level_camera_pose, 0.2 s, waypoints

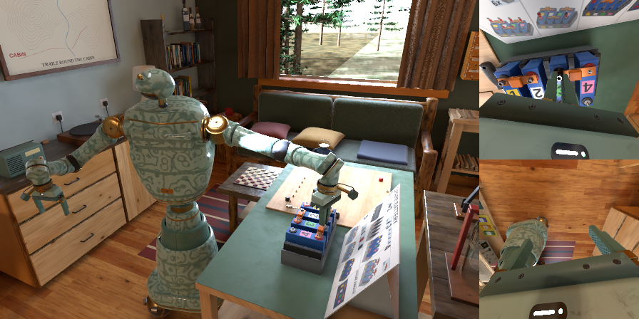R -814 754 1163, 1 100 9, -98 0 17, 110. L 276 653 916, -1 100 0, -73 0 -68, 9. Base. Camera 802, -1 41 91, 100 2 0
R296689541501600509402500517110 L569663479499600500427500432009 B500500500

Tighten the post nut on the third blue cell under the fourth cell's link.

L569663479500600501404500472000
